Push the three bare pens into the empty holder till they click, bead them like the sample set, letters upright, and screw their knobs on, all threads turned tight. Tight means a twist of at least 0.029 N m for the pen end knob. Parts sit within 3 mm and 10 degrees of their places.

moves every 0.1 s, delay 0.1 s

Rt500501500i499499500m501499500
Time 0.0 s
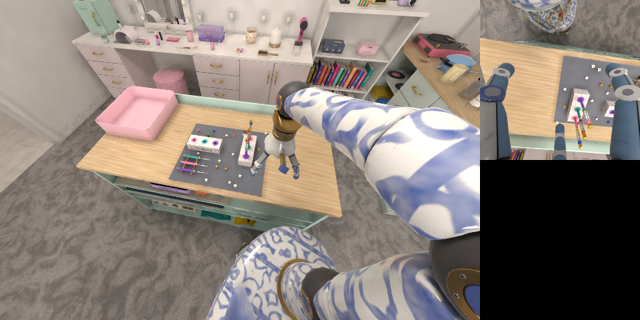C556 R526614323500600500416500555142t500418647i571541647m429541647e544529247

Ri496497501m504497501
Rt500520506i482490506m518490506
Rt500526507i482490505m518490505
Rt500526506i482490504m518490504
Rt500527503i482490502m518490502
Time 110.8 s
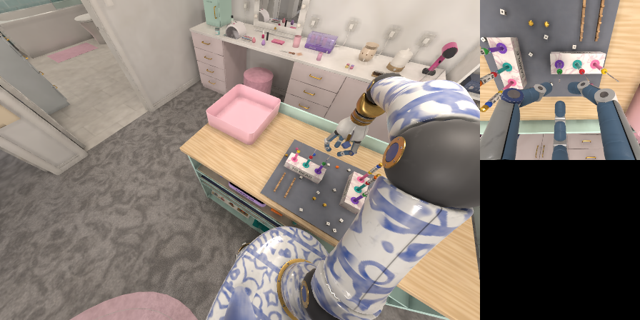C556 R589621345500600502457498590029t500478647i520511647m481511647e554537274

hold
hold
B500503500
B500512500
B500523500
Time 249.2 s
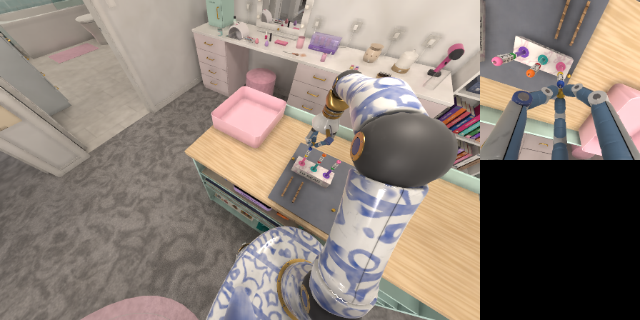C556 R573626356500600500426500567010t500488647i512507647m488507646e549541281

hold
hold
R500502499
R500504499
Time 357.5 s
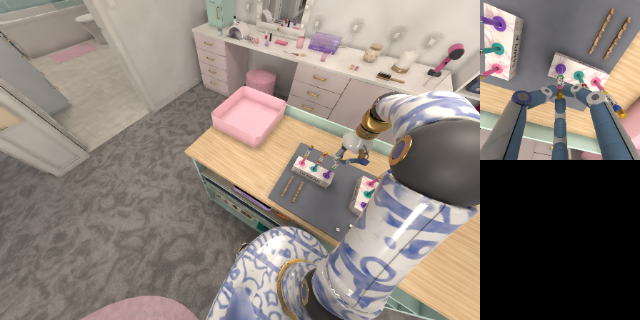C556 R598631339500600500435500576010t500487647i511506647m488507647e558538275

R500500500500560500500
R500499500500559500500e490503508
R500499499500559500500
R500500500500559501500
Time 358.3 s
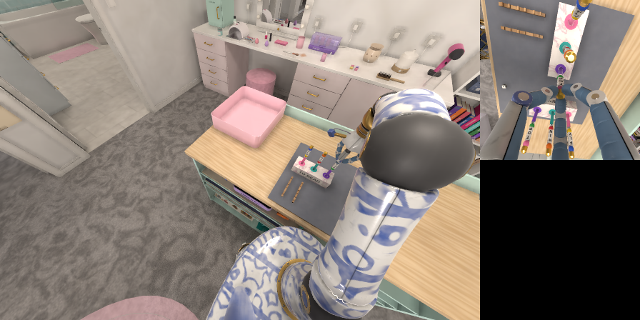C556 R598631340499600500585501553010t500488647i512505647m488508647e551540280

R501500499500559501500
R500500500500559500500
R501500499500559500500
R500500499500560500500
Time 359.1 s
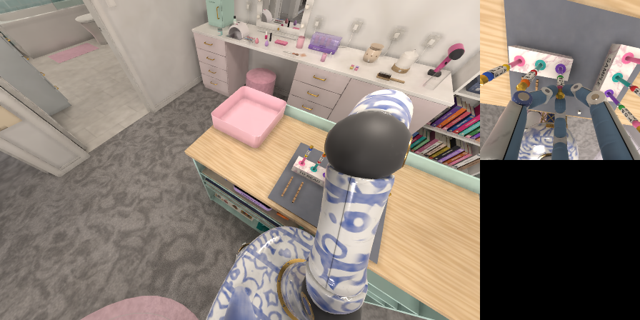C556 R598631339499600501560502420010t500488647i512506648m489507646e542544285

hold
R500499500500521500500t500507497i488497495m505495497e493506506
R500500500500541501500t500509496i486496493m508494496
R500500500500550500500
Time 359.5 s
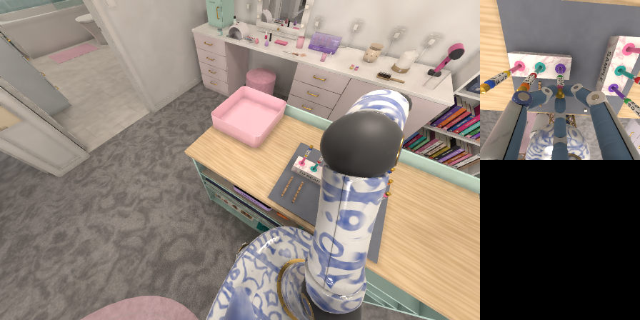C556 R598631340499600501542502409009t500487648i511506647m489507646e541545286

R500499499500551500500i487495493m507494496
R499499499500551500500
R500499499500551501500
R500499500500551501500e486514514
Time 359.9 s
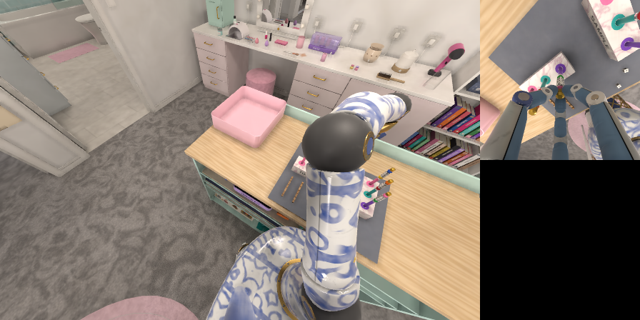C556 R598631340499600502470502405009t500488647i511506647m490507646e535548290

R500500500500547500500
R499500500499531500500i487498493m506491495
R499499499
R500499500500502500500i487501494m505489495
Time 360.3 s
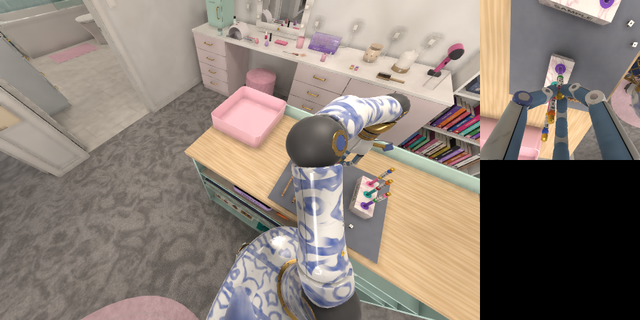C556 R598632340500600501425500434008t500488647i511503646m490509646e531554295

hold
Rt500506496i490501496m505493496
Rt500502499i497500499m501497499
Rt500499500i501500500m499500500
Rt500499500m499501500
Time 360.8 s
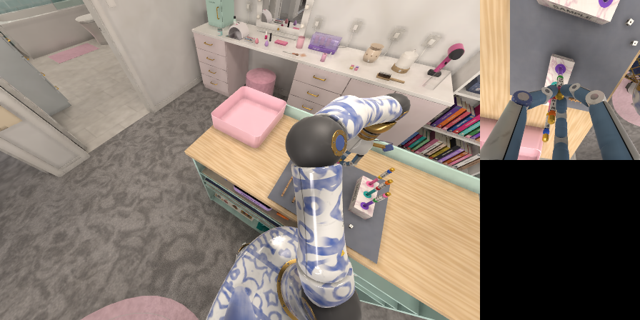C556 R598632340500600502424501434009t500487647i511503646m490509646e530554295

Rt500498500i501501500m498501500
Rt500498500i501502500m498501500
Rt500494499i504504499m495502500
Rt500490499i509509499m490504500
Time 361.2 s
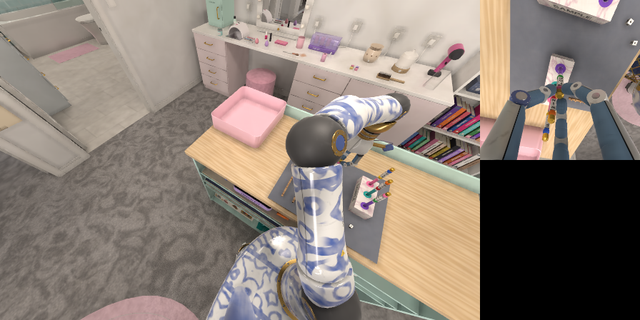C556 R598631340500600502425501434014t500485648i513504647m488510646e530554295

Rt500486499i513510499m485506500
Rt500484500i515511501m483508501
Rt500483500i516510501m482509501
Rt500486500i513508501m487507500
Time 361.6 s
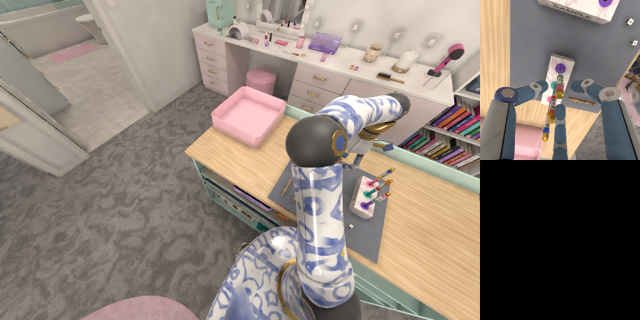C556 R598631340500600502425501434047t500468647i527515646m472517647e531554295

Ri508505500m493504500
hold
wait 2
R500499499
R500494499
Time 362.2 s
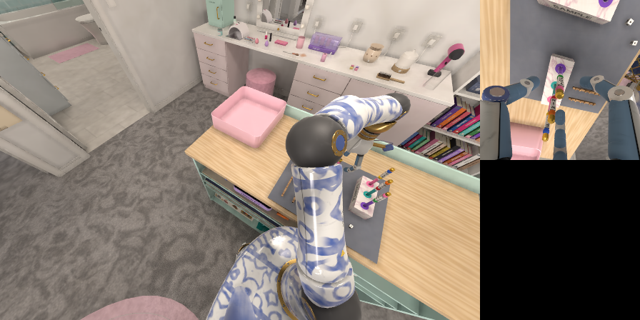C556 R598631340500600502425501434070t500457647i537521647m463522647e531554295

R500488499
R498481497
R495476494
R490475486e487494489
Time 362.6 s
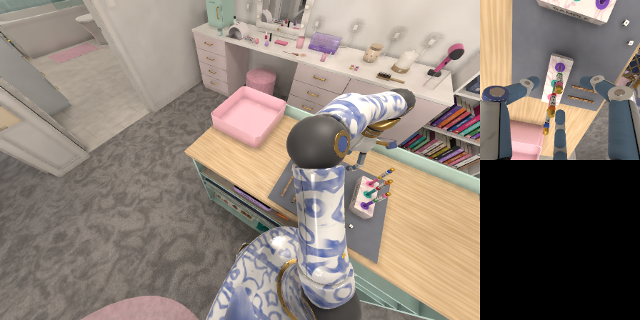C556 R597627339500600502424501434070t500457647i537521647m463522647e530552293

R485478479e479496488
R480484471e471499486
R477490466e468498482
R476494466e468502485
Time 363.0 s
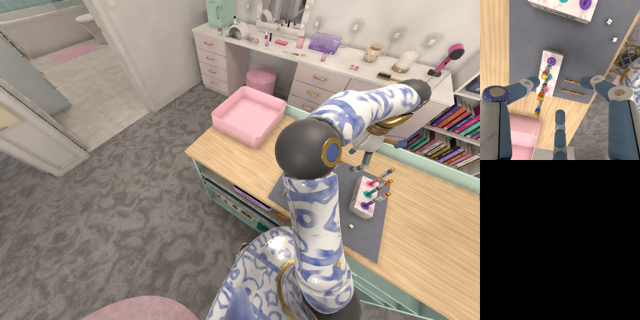C556 R593618333500600502425501434070t500457647i537521647m463522647e522550287

R479495471e472504488
R485497479
R490498486
R495499492
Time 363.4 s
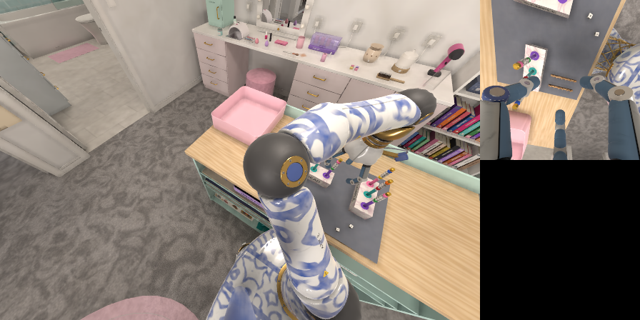C556 R584616320500600502425502434070t500457647i537521647m463522647e510550281

hold
hold
hold
hold
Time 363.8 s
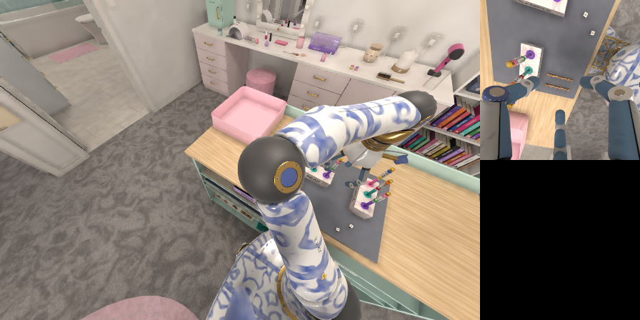C556 R582615317500600502425501434070t500457647i537521647m463522647e509550280

hold
hold
hold
hold
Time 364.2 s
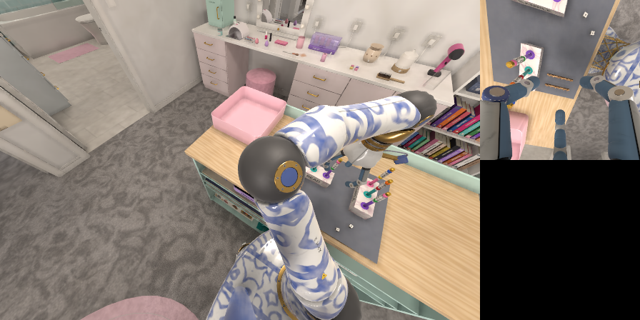C556 R582615317500600501425501434070t500457647i537521647m463522647e509550280

hold
hold
hold
hold
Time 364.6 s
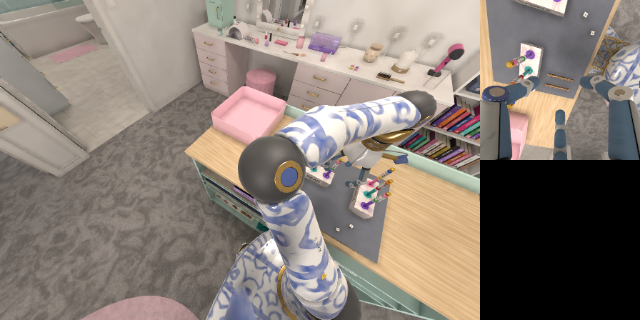C556 R582615317500600501425501434070t500457647i537521647m463522647e509550280

done
